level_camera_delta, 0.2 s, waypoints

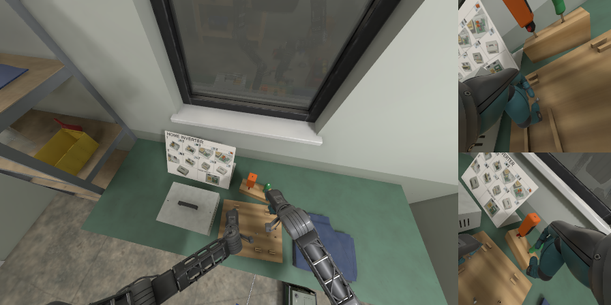R 178 713 159, 0 100 0, -15 0 99, 10, tips 18 29 106, 18 65 108, 6 44 74, -10 40 66. L 28 928 118, 0 100 0, 3 0 -100, 7, tips 18 -31 107, 18 -63 108, 6 -43 75, -10 -40 66. Base. Head 11 59. Camera 946, 0 86 52, 100 0 0

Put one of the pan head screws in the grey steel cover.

R500500500t500500500m500500500r500500500 L500504501500500500501t500500500i500500500m500500500r500500500 B500500500 E500500
